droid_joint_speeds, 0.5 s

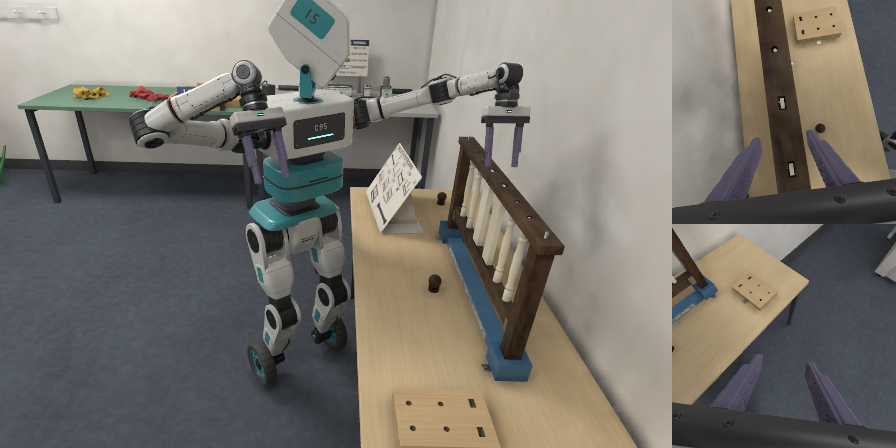R joints 140 72 -94 123 -78 101 56, 401 -320 514, 50 -4 -87, -8 -100 0, 65. L joints 117 44 -97 57 -74 94 -22, 605 354 478, 26 -17 -95, -59 -81 -2, 69. Torso joints 386. Base. Camera 1323 -798 958, -70 52 -49, 58 81 3

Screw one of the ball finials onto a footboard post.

[0.00, 0.00, 0.00, 0.00, 0.00, 0.00, 0.00, 0.49, 0.15, 0.38, 0.00, 0.14, -0.09, 0.21, -0.10, 0.46, 0.000, 0.000, 0.000, 0.000]
